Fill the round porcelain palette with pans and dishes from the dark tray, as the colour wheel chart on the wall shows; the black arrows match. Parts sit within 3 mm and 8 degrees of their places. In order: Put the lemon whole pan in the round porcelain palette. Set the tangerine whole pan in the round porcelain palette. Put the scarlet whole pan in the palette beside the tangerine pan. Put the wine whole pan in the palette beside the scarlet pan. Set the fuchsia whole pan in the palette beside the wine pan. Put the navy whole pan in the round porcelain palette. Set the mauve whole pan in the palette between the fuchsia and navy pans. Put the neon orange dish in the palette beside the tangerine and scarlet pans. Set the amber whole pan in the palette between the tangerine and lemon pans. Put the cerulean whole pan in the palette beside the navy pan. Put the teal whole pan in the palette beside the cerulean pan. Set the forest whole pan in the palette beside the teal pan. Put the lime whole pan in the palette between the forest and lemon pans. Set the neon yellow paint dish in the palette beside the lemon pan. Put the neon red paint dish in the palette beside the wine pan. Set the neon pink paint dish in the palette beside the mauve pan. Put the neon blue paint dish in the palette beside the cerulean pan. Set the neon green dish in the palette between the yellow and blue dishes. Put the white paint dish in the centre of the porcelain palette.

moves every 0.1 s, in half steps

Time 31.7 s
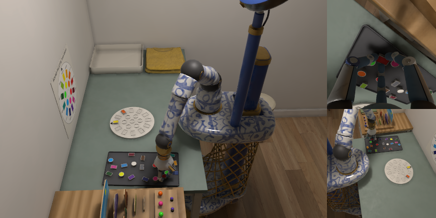C543 R499810467500600499400500491020t500482646i516509647m484509647e530680503

R469468575502532499500
R461476593502534499500
R456482601500536500500
R457486603500536500500
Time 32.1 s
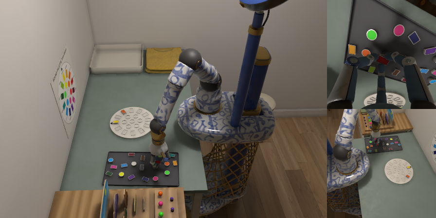C543 R492804485500600499401500516020t500482646i516509647m484509647e527673513

R458490604502534499500
R455490604503534501500
R455492604503536501500
R458494604502536499500
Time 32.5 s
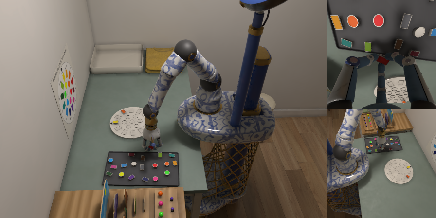C543 R484802504500600499407500537020t500482646i516509647m484509647e522670523

R457494603500534500500
R455494604500534500500
R455496604503536501500e475502533
R457498603503536501500e474504531
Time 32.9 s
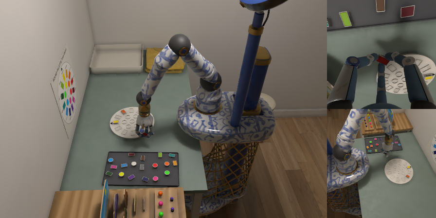C543 R475801526500600499420501560020t500482646i516509647m484509647e517669533

R457500603502534499500e470508536
R456500605500534500500e467510539
R456502605501536502500e467512539
R457502603501534502500
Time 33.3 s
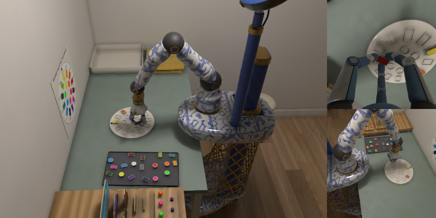C543 R465801551500600499440500580020t500482646i516509647m484509647e510671541

R457504603503534501500
R457506603502534499500
R457508603500536500500
R458510600501536502500
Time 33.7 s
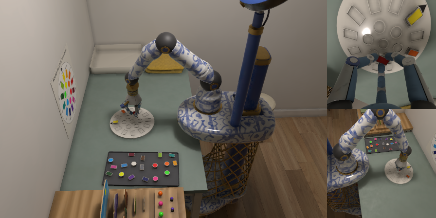C543 R457803572501600500463500593020t500482646i516509647m484509647e502676550

R463514588501534502500
R471518571501532502500
R482520545501524502500
R491520521501514502500
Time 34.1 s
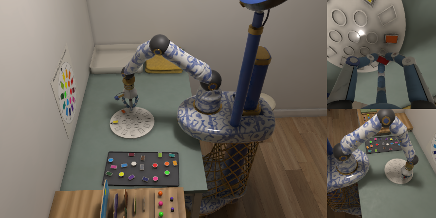C543 R451806587500600500483500599020t500482646i516509647m484509647e495683556

R497512506
hold
hold
hold
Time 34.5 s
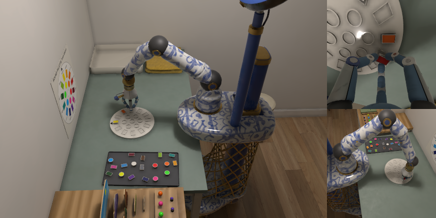C543 R450808589500600500487500599020t500482646i516509647m484509647e494684557

R500510500500502500500
R503520501
R501520502
R501512502t500503499i495498498m506498497
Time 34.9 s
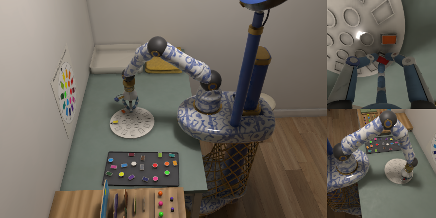C543 R450811589500600500488500599020t500482646i516509647m484509647e493686558

R500508500t500501500i498499499m502499499
Rt500499500i501500500m499500500
R502502499t500499500i501501500m499501500
Rt500498500i502501500m498501500
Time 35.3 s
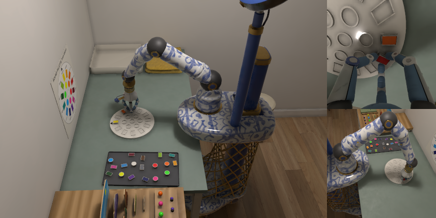C543 R450812589500600500487500599023t500481646i518509647m483509647e492686558

R500500500t500497500i502502500m498501500
Rt500495500i504503500m495503500
hold
Rt500497500m497502500
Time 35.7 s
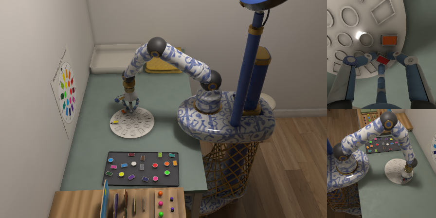C543 R450812589500600500487500599031t500477646i521512647m480511647e492686558

hold
R500492500
R500480500
R502468483
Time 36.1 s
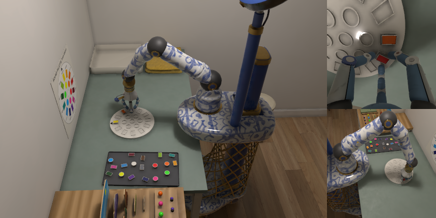C543 R450810589499600500488500599034t500475646i522513647m478512647e493685558

R505462456500502500500t500499500
R506464425500504500500t500494500i505503500m495503500
R508474404t500493500m494504500
R509484389499504498500m495503500
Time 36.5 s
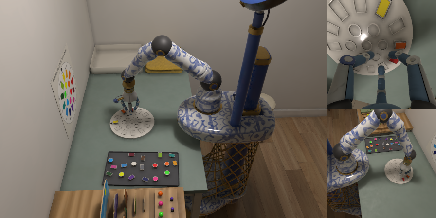C543 R451803575499600500489500599042t500471647i525514647m475514647e499679548

R508490385
R509494387499504498500
R509496387
R508498385500502500500
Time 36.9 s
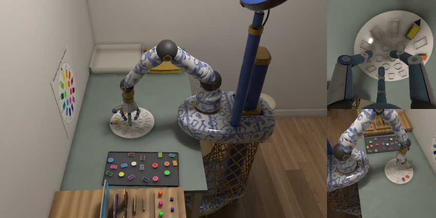C543 R453802554500600500492500600047t500468646i527515647m473516647e504678535

R510500384500504500500
R510502384
R509506387499502498500
R509510387499502498500
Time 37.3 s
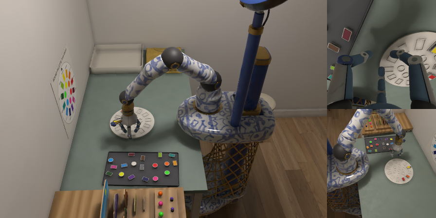C543 R454802529500600501494499600047t500468646i527515647m473516647e510680522

R509512387498504501500
R508514397498504501500e521528444
R506518414
R506520437500502500500
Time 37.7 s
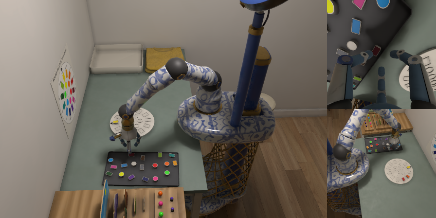C543 R456806505500600501496499600047t500468646i527515647m473516647e514686510

R503518461498502501500
R501512481
R500506496
R500502500
